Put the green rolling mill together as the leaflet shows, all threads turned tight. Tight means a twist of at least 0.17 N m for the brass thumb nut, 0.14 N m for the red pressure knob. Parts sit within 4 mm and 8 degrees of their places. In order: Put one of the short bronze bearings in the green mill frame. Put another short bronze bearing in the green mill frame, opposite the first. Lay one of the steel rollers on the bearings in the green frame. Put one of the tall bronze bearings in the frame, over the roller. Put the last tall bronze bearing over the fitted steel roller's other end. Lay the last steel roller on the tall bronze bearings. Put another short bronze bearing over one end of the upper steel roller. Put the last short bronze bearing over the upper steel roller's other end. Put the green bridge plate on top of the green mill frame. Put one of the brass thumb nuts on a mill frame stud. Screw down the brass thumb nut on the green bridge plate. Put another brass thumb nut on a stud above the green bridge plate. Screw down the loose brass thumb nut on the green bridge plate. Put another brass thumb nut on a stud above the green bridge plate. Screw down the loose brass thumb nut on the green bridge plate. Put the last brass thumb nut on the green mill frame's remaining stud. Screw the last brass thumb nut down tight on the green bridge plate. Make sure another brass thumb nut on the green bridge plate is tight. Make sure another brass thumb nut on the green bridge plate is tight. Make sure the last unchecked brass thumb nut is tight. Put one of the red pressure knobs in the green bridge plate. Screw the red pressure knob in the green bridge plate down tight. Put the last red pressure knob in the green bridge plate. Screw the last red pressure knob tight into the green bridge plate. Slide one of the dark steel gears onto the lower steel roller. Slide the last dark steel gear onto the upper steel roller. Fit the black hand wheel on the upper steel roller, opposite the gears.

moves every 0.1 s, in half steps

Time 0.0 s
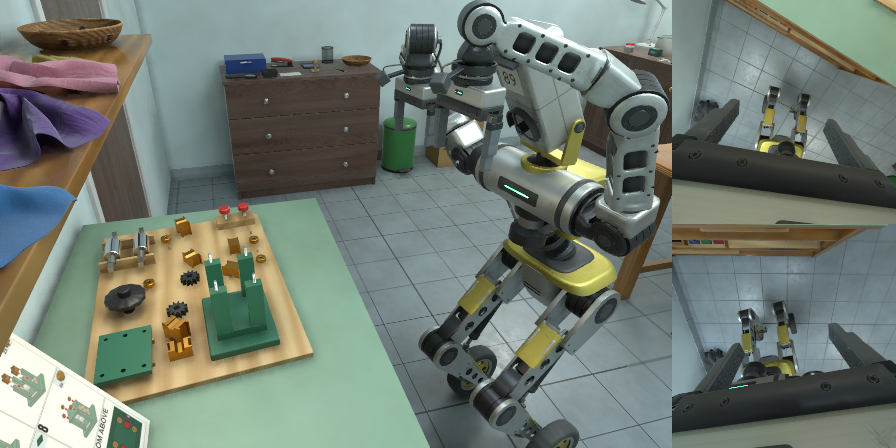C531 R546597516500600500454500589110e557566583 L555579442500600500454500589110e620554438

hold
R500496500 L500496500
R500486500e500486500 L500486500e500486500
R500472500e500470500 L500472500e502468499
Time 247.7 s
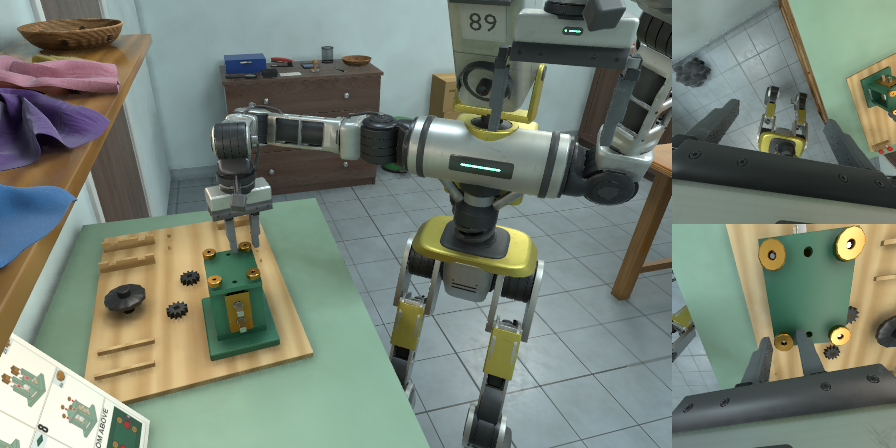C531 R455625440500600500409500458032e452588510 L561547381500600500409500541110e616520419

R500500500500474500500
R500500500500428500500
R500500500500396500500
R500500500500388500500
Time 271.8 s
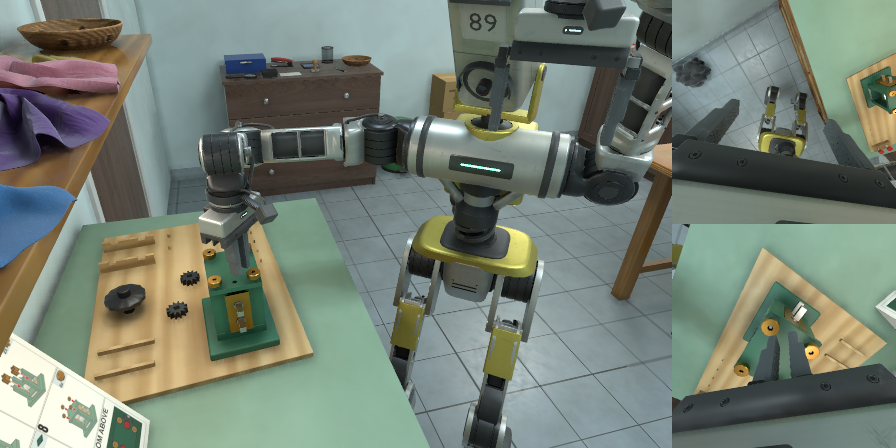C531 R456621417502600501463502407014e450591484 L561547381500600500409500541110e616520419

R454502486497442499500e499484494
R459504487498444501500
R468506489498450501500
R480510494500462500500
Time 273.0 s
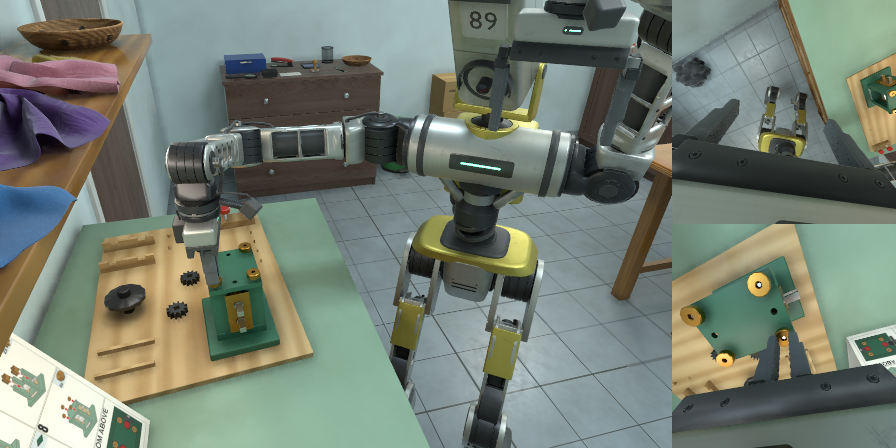C531 R446624414501600501515500401013e450589482 L561547381500600500409500541110e616520419

R503516498
R503522501
R503528501
R503534501503502498500
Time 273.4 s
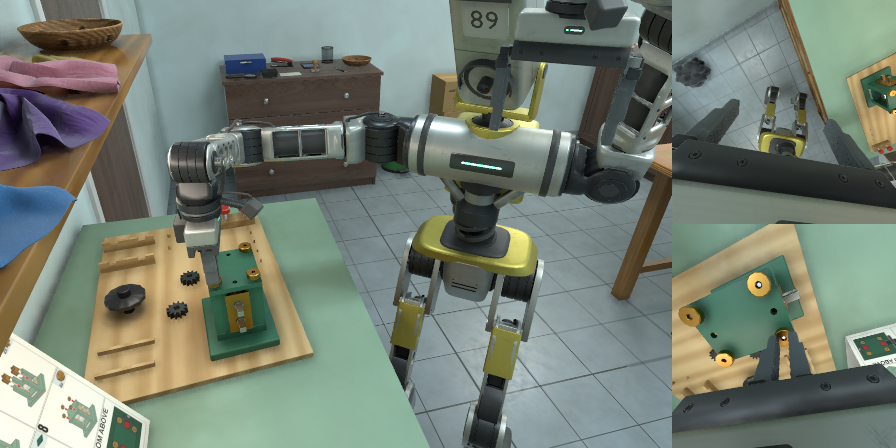C531 R446624414500600500516500401013e450589483 L562547381500600500409500541110e616520419

R504540500503518498500
R504544500504536495500
R504546500504544495500
R504546500503546498500
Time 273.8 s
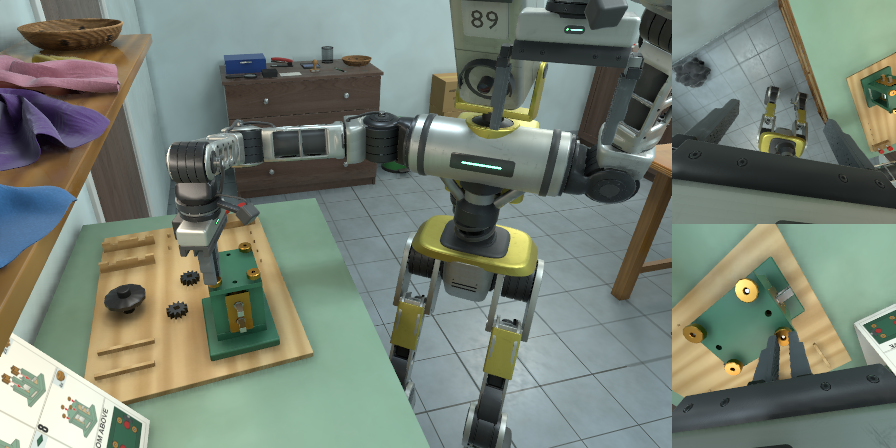C531 R446624414500600500490500401014e450590482 L562547382500600500409500541110e616520419

R506548499503544498500
R506548499504540495500
R506548499504526495500
hold
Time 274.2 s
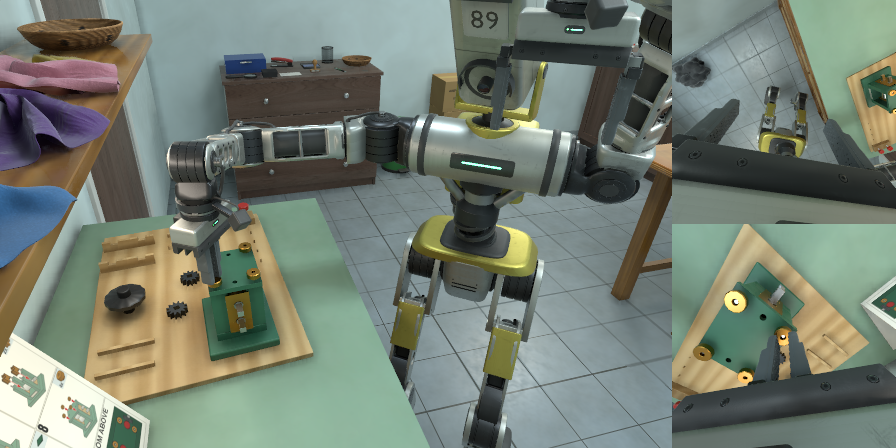C531 R446624414500600500468500405014e450590482 L562547382500600500409500541110e616520419

hold
hold
R501500497
R506496499502498496500
R504494507499482498500
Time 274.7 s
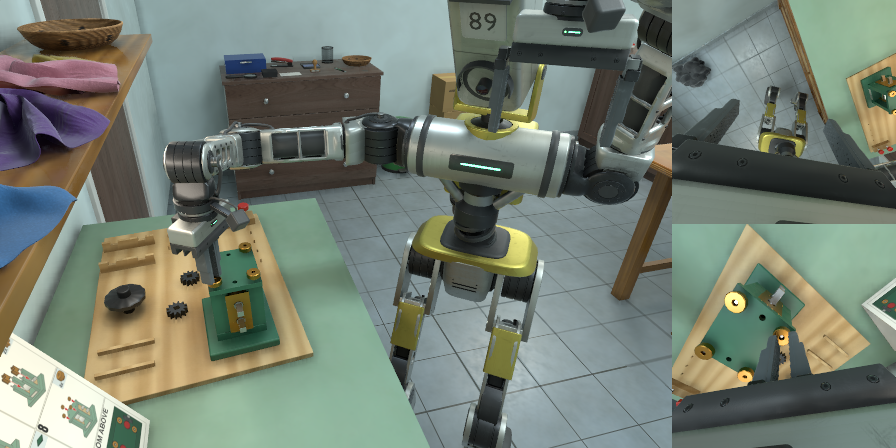C531 R446623413502600501469502405014e450590481 L561547381500600500409500541110e616520419

R497490523499464498500
R486492539499450498500
R483498553500444500500
R479500562498442501500
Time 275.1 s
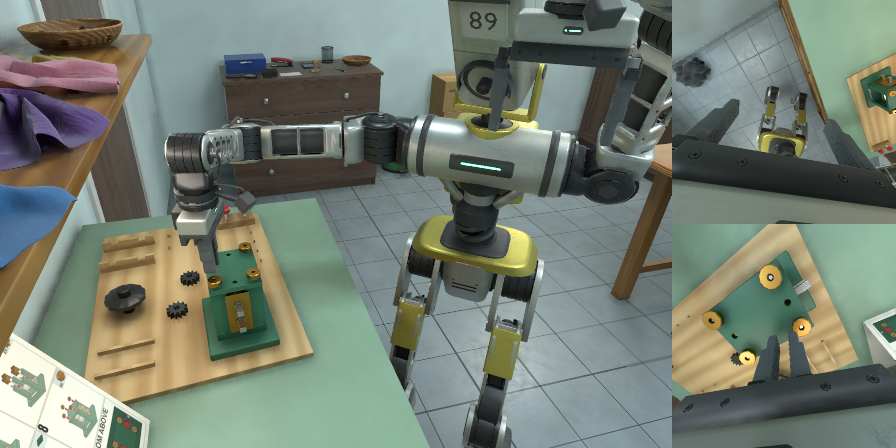C531 R444622420502600501498501400014e450589489 L561547381500600500409500541110e616520419

R479500562499442498500
R483504553499446498500
R487508541499450498500
R491510527500462500500
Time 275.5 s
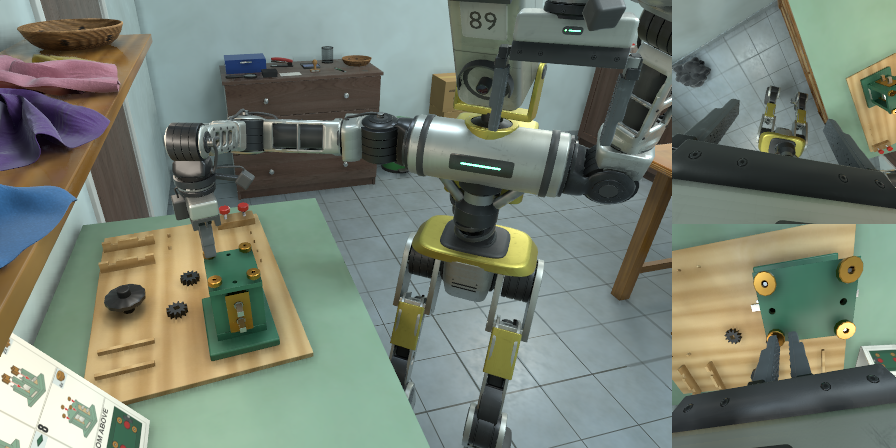C531 R440623433502600501544500410014e450589501 L561547381500600500409500541110e616520419

R497510514500476500500
hold
hold
hold
R498506501502500499500
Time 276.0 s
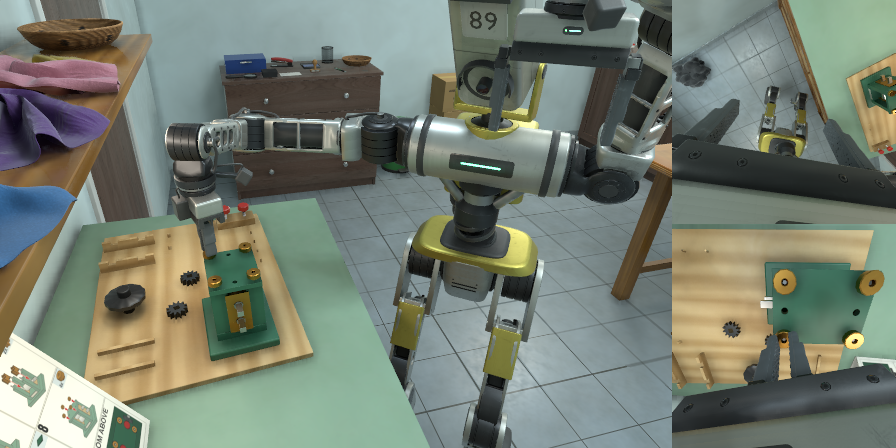C531 R440624435502600501553500415014e450589503 L561547381500600500409500541110e616520419

R499512498
R499518498
R499524498502500499500
R499530498
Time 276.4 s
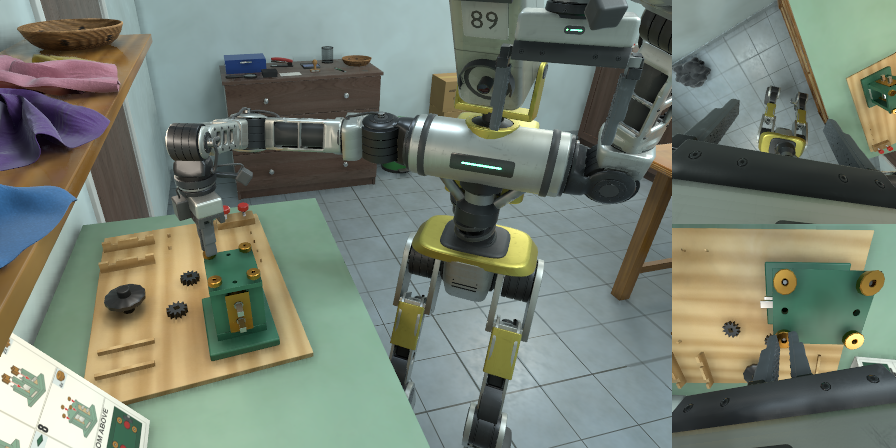C531 R440624435501600500553500415014e450589503 L562547381500600500409500541110e616520419

R499536498
R499540498503510498500
R499542498503528498500
R500544500503542498500
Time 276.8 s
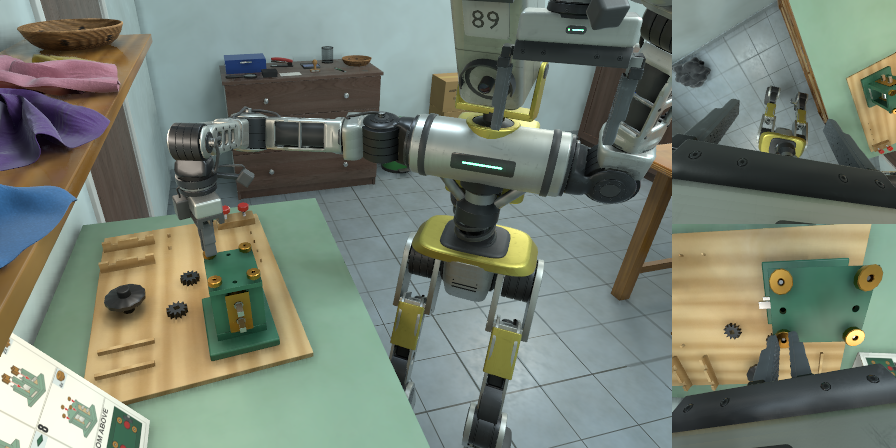C531 R440624435500600500546500411014e450589503 L562547382500600500409500541110e616520419

R498544501505546497500
R500546500504546495500
R500546500503546498500
R499546503505534497500
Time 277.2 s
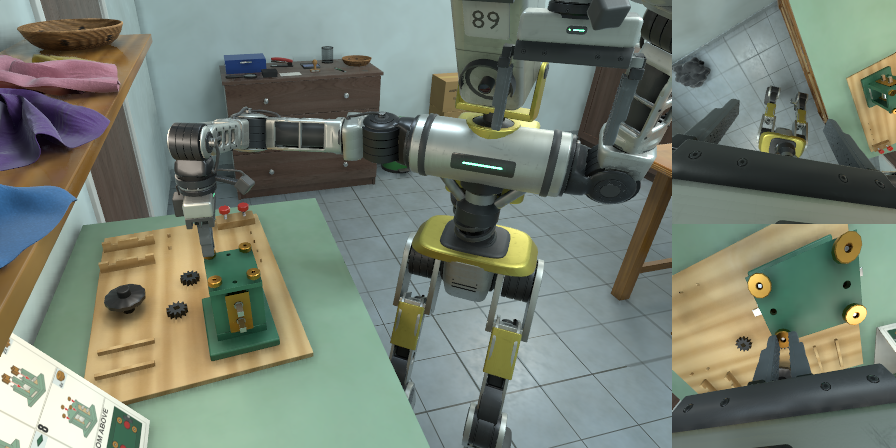C531 R439624435500600500514500401014e450590503 L562547382500600500409500541110e616520419

R501546502504518495500
hold
hold
R500502500
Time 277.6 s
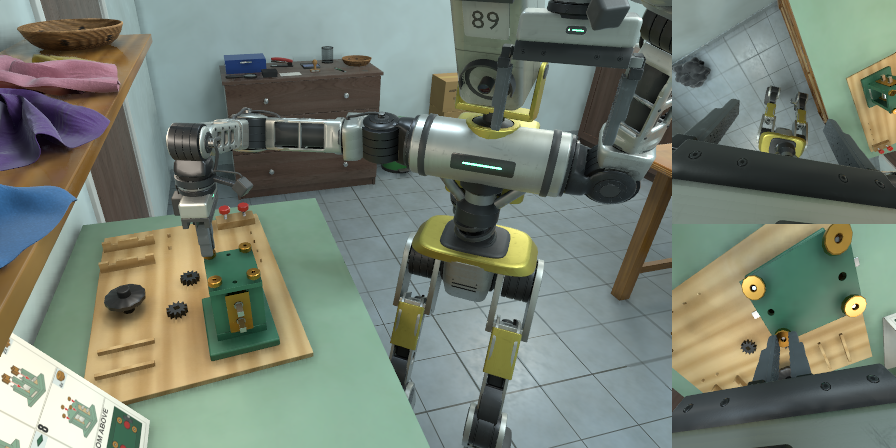C531 R439624435500600500508500400014e450590503 L562547382500600500409500541110e616520419

R501498502504500495500
R501482502499490498500
R500460504498478501500
R484454512498456501500
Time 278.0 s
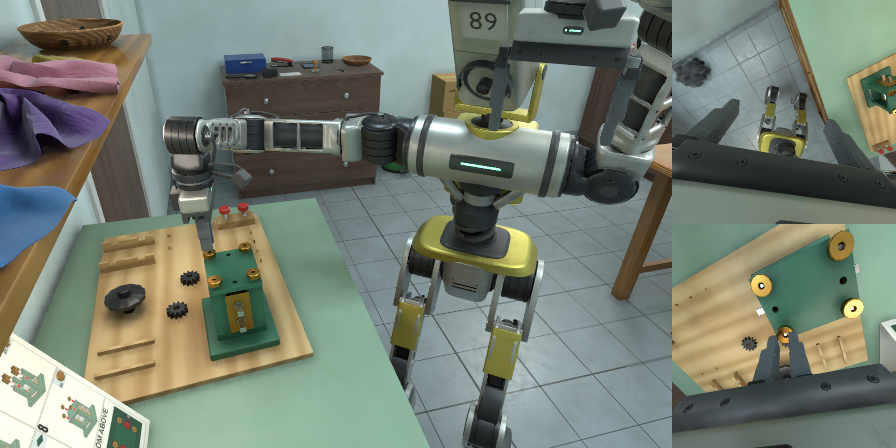C531 R439619436501600501516501401014e450589501 L562547381500600500409500541110e616520419

R465464526500434500532
R448490541500420500500
R440520551498410501500
R446548547498406501500
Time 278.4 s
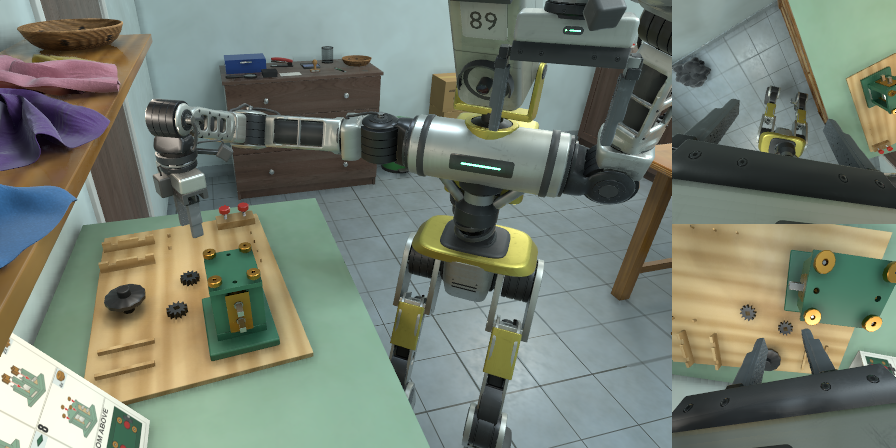C531 R429617444501600501568500427046e451588506 L561547381500600500409500541110e616520419

R458560535498410501500
R475556520500430500500
R489544509500452500500
R498524501500476500500
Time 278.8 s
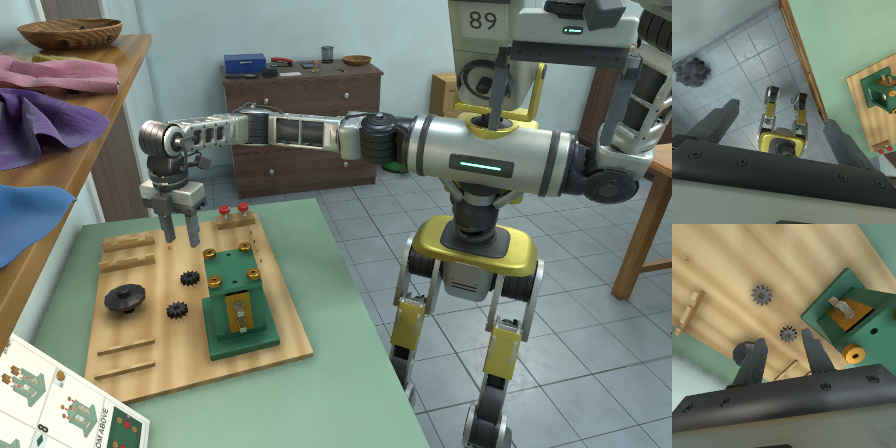C531 R423628449500600501596500472046e452589512 L561547381500600500409500541110e616520419

hold
hold
hold
B500500496
B500500486
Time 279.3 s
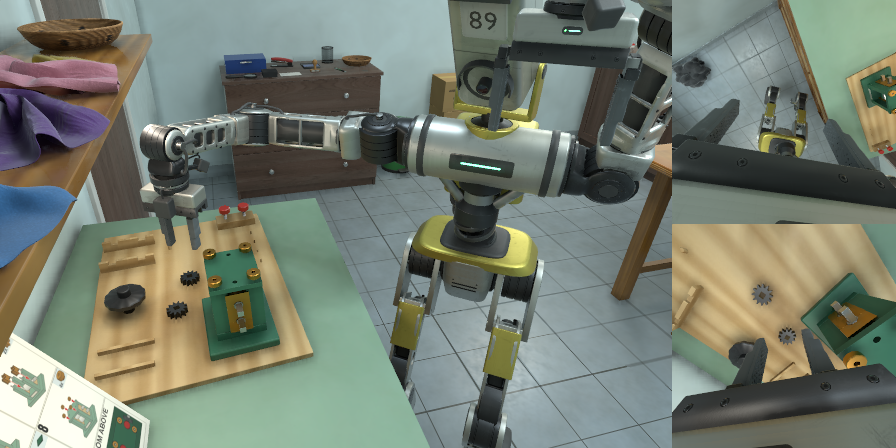C531 R423629449500600501597500475046e453589513 L561547381500600500409500541110e616520419

B500500471
R499502503 L498500501 B500500457
R499502505 B500500445
L498500501 B500500436
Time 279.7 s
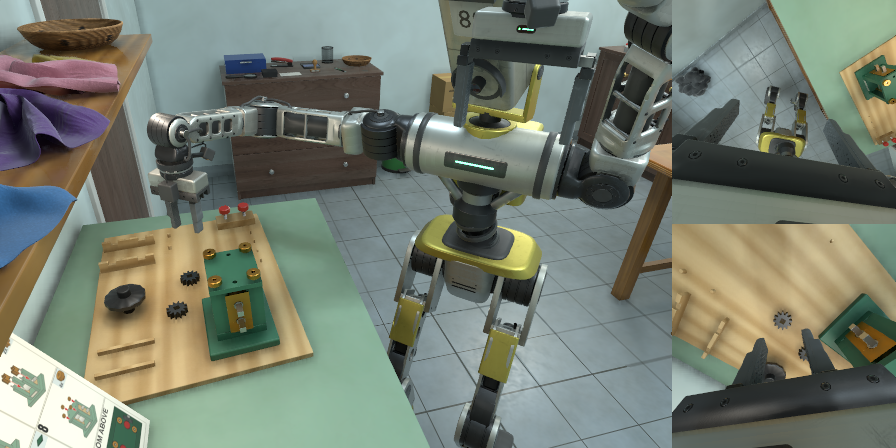C531 R420629470500600501593500463046e458589529 L549547384500600500415500552110e608520415

L498500501 B500500432
R500500500 B500500431
B500500434
B500500440
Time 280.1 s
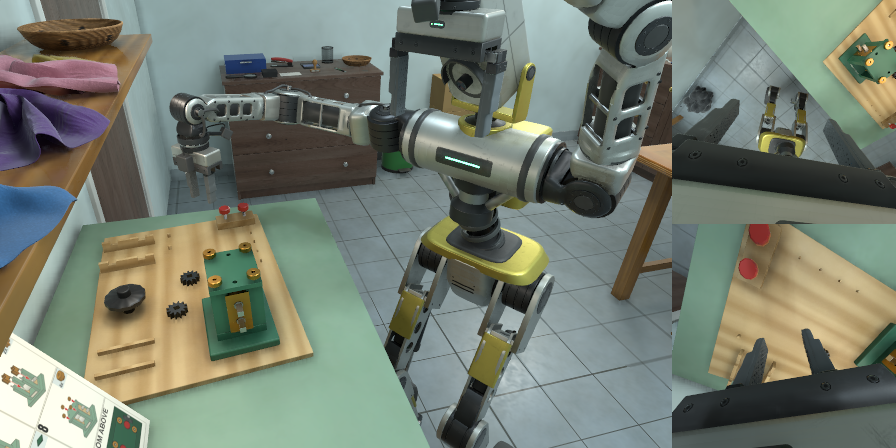C531 R421629504500600501583500444046e471589554 L529547393500600500428500569110e593520411

B500500449
B500500461
R501500497 B500500475
hold
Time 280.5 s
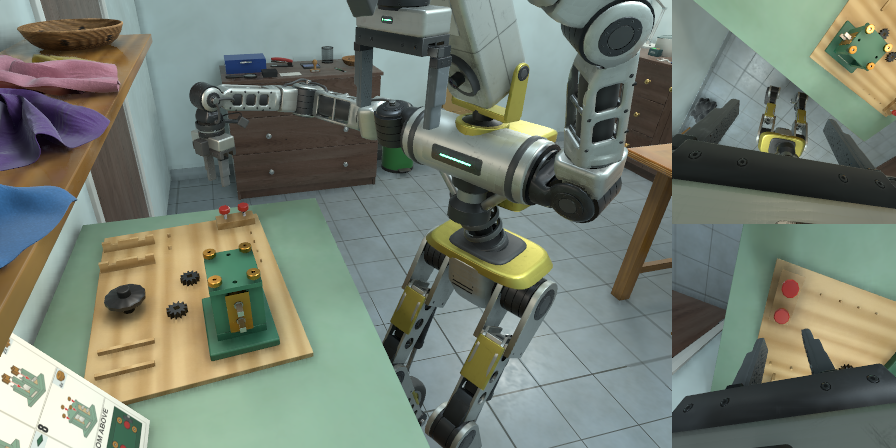C531 R425629522500600500576500435046e481589567 L519547400500600500436500577110e584520410

R500500496 L503502498
hold
L500500500
hold
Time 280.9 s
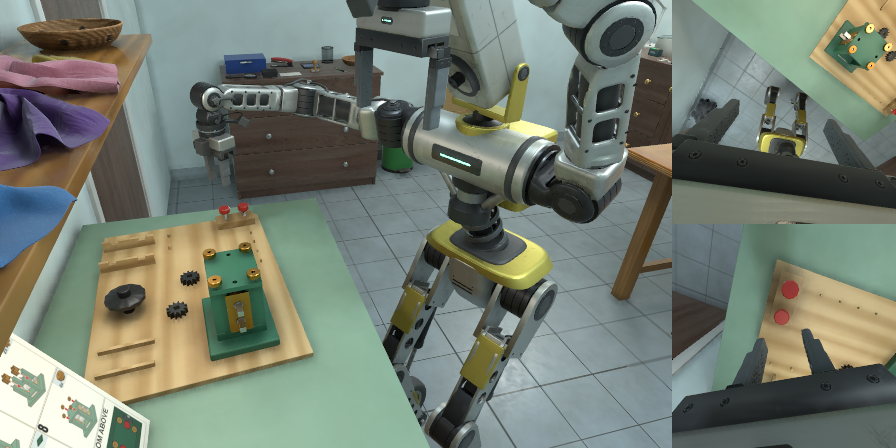C531 R425629523500600501575500434046e481589566 L519547400500600500437500578110e585520409

hold
hold
R504488491500516500500
R510474478500538500500
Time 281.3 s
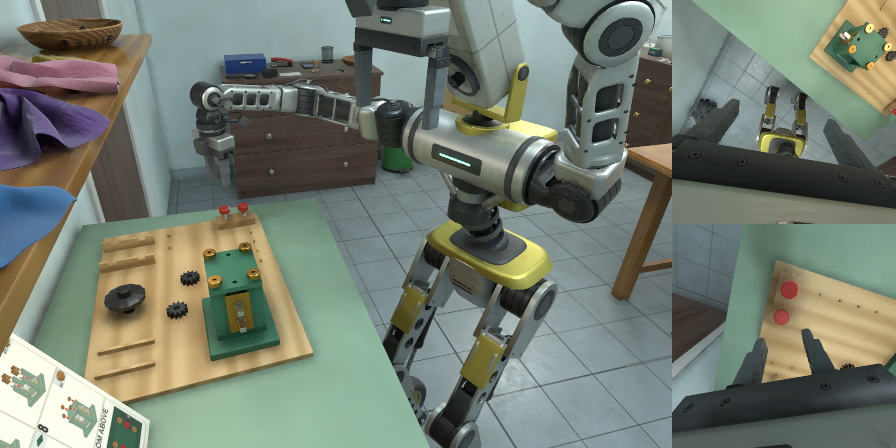C531 R426629523500600501574500433046e480589566 L519547400500600500437500578110e585520409

R517460459500564500500
R523450446500586500524
R526446442501596502500
R525450445501594502500
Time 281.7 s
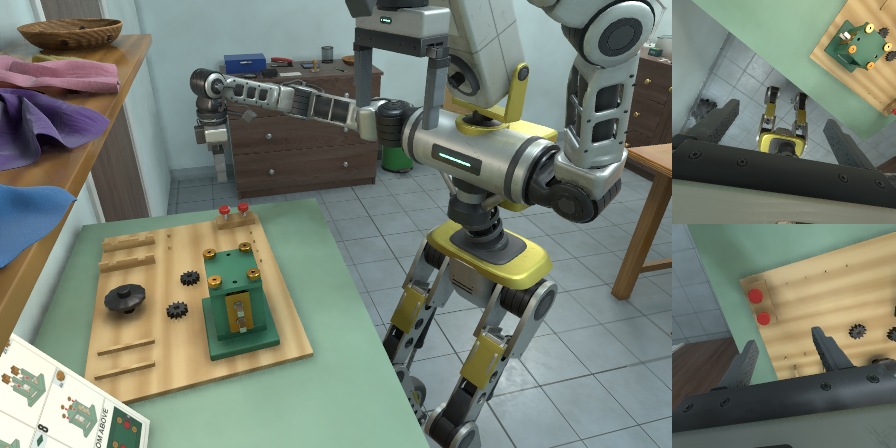C531 R430618511500600500520500402070e476589561 L519547400500600500437500578110e585520409

R519462458500574500500
R512478474500548500500
R506490487500522500500e496494493
Re500494500
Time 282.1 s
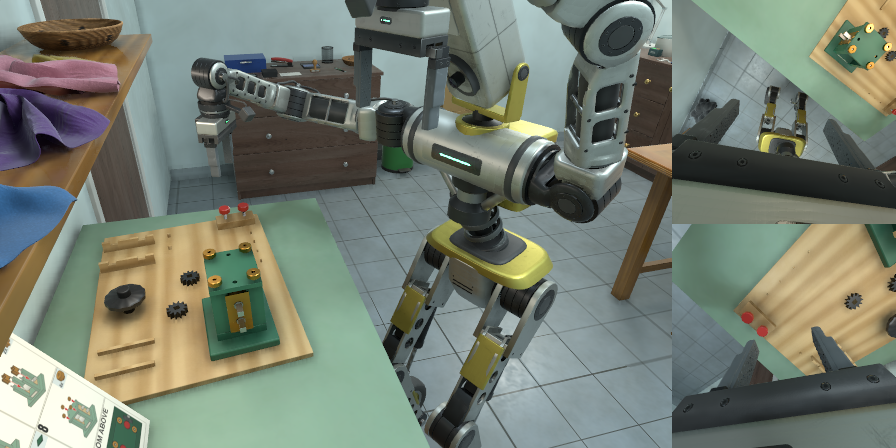C531 R433612505500600501481501402070e473588556 L519547400500600500437500578110e585519409

hold
hold
R494508513499488498500
R489520528499474498500
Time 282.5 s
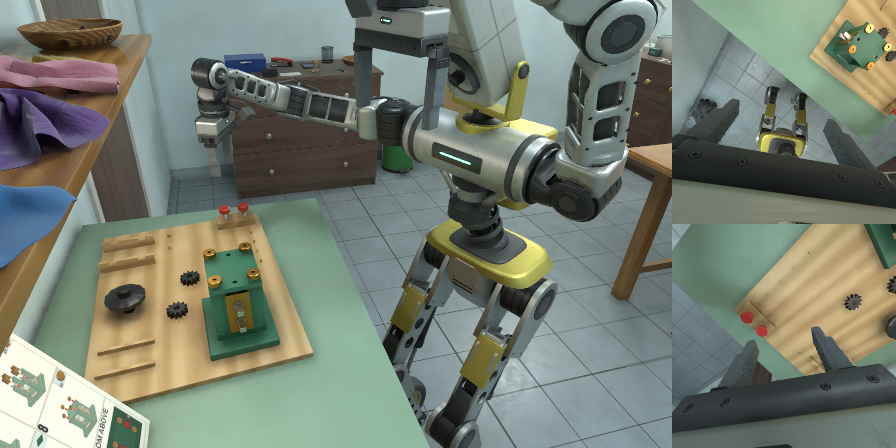C531 R433613506500600500484500401070e473588557 L519547400500600500437500578110e585519409

R480554545500452500500
R473588559498434501476
R471604564498426501500
R475602560500426500500
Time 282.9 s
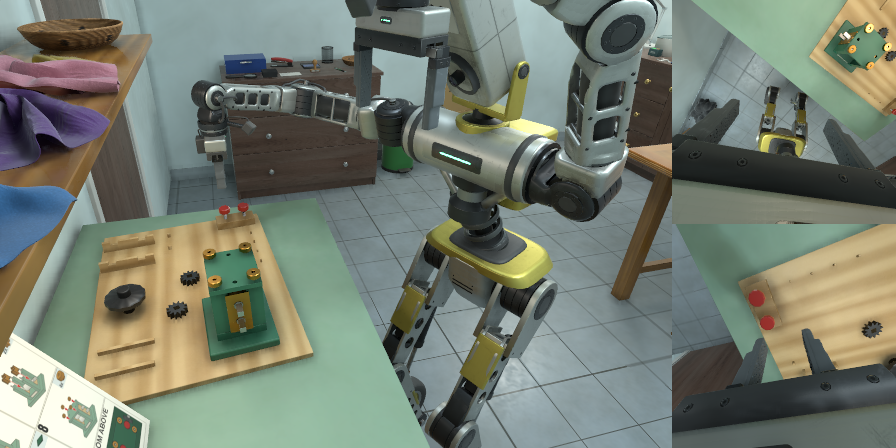C531 R429627516500600500522500402046e480589565 L519547400500600500437500578110e585519409

R483584541500446500500
R491562520498468501500
R497534507501484502500
R499510503
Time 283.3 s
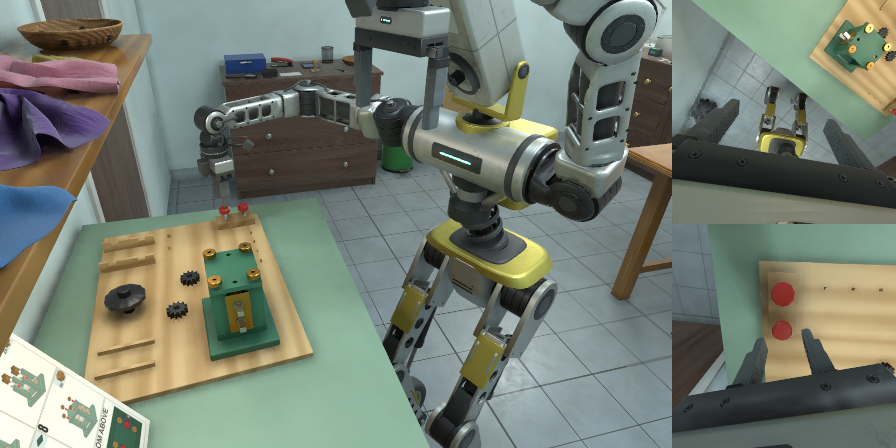C531 R425644523501600500555499416046e482589568 L519547400500600500437500578110e585519409

hold
hold
hold
R501514502
R502528503
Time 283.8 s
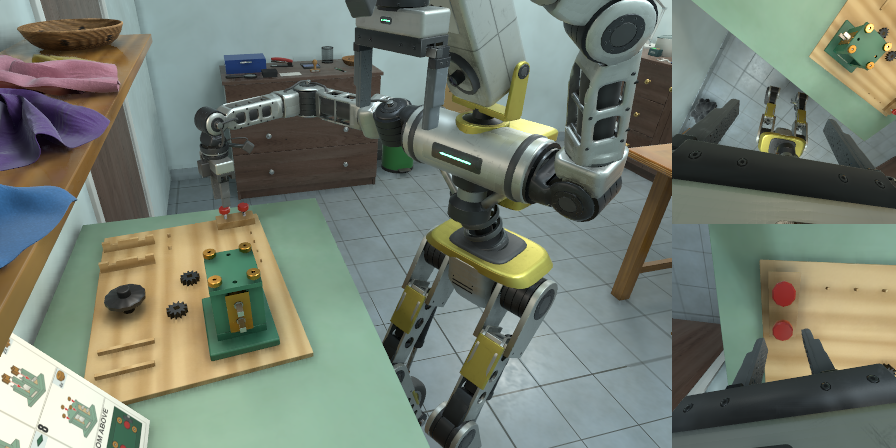C531 R425645524500600500556500417046e482589568 L519547400500600500437500578110e585519409

R502534503
R501532502
R500518500498500501500
R500506500498500501460
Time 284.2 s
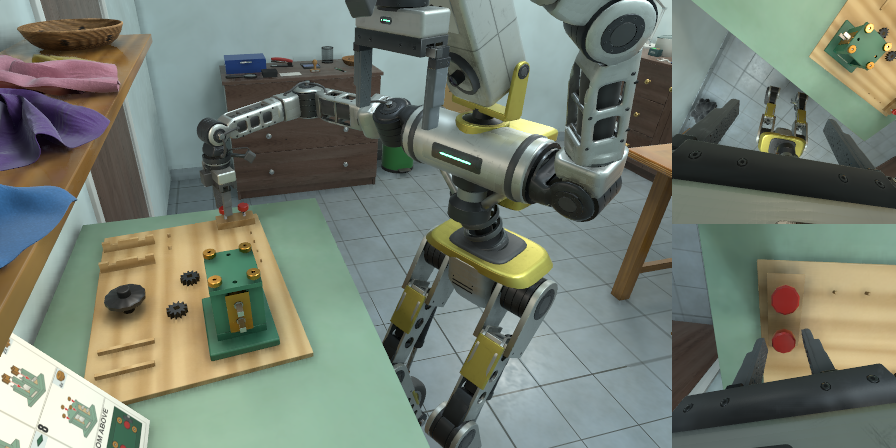C531 R425651524500600500556500417046e482590568 L519547400500600500437500578110e585519409

R500500500500500500460
R502500499500500500460
R500500500500500500490
R500496500500500500490
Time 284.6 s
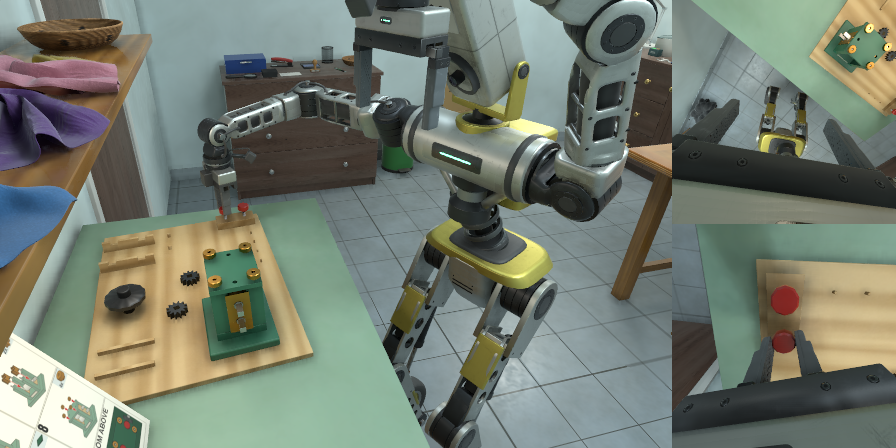C531 R426651524500600500556500417029e482590568 L519547400500600500437500578110e585519409

R500476500500500500490
R501454495500492500500
R507448470500460500500
R514452438499424498500
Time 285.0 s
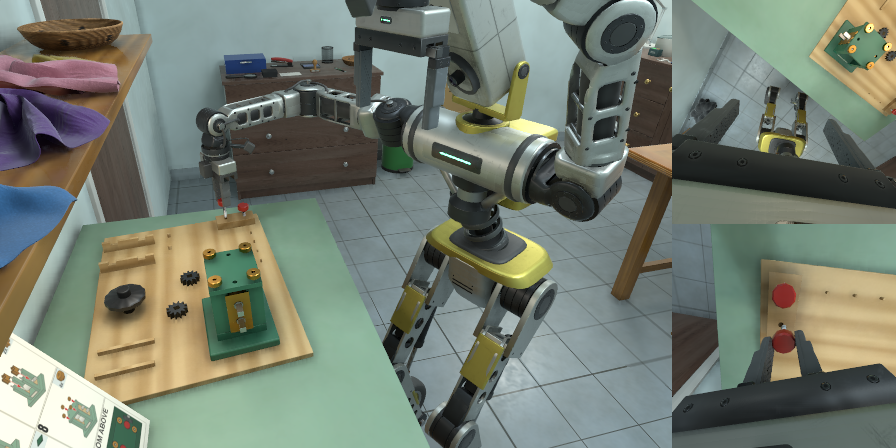C531 R426643521499600499566500425029e482589568 L519547400500600500437500578110e585519409

R519456420502404499500
R522456409500394500500
R524458406500390500500e461506451
R523460404500390500500e460502442
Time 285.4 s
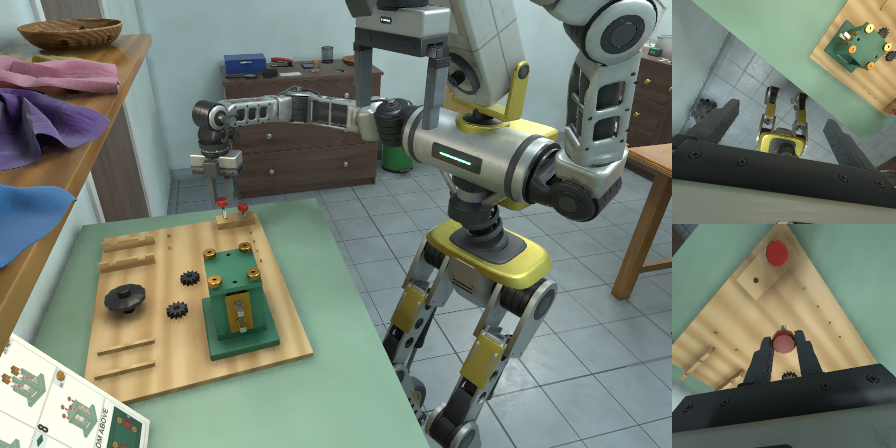C531 R431634502500600500600500495029e474592558 L519547400500600500437500578110e585519409

R523460404500390500500e460502435
R524462406499390498500e462500430
R523462407499390498500e465494428
R523462404500390500500e469482423
